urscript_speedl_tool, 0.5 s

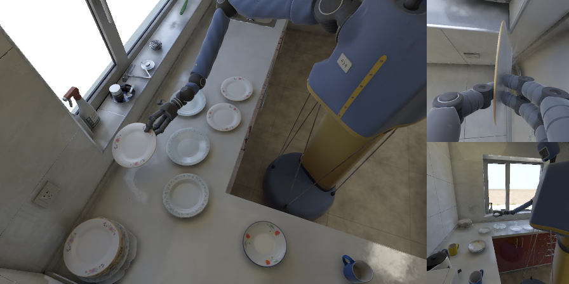R -331 1030 687, -68 14 -72, 10 99 10, 0, tips 0 -7 175, 15 15 176, -15 16 176. Base. Camera 1253, -2 86 51, 100 2 0

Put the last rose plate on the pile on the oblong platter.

speedl(in_tool([0.000, 0.000, -0.001, 0.00, 0.00, 0.00]), a=5)
rq_move(255)
set_thumb([0.000, 0.000, 0.000])
set_index([0.000, 0.000, 0.000])
set_middle([0.000, 0.000, 0.000])
set_base([0.210, 0.020, 0.370])
